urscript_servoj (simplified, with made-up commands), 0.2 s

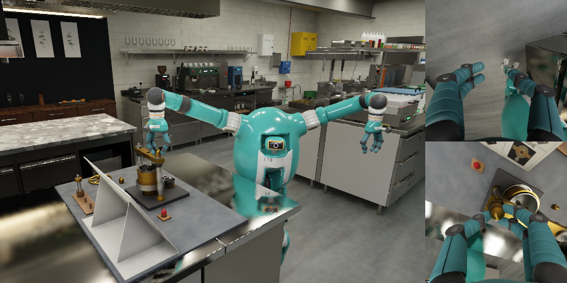R joints 125 93 -111 55 109 -105 102, 398 -614 263, -1 0 -100, -47 -88 1, 13, tips 0 -16 145, 12 18 146, -12 9 144. L joints 128 99 -104 109 -65 96 -42, 363 386 217, -1 0 -100, 27 -96 0, 40, tips 0 29 145, 12 -28 146, -12 -28 146. Torso joints 486. Base. Camera 1547 -525 658, -95 12 -30, 12 99 0
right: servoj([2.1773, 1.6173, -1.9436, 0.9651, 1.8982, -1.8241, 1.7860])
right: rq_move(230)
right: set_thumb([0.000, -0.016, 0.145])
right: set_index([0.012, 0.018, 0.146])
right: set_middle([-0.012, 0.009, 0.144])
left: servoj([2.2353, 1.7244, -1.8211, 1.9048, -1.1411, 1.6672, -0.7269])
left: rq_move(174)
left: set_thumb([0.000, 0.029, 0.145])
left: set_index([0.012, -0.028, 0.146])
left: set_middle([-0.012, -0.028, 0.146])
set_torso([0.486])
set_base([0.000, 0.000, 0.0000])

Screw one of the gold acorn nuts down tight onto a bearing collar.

right: servoj([2.1698, 1.6043, -1.9439, 0.9414, 1.9018, -1.8185, 1.7834])
right: rq_move(255)
right: set_thumb([0.000, -0.009, 0.142])
right: set_index([0.012, 0.012, 0.144])
right: set_middle([-0.012, 0.006, 0.143])
left: servoj([2.2329, 1.7189, -1.8223, 1.9013, -1.1404, 1.6655, -0.7267])
set_base([0.000, 0.000, 0.0002])
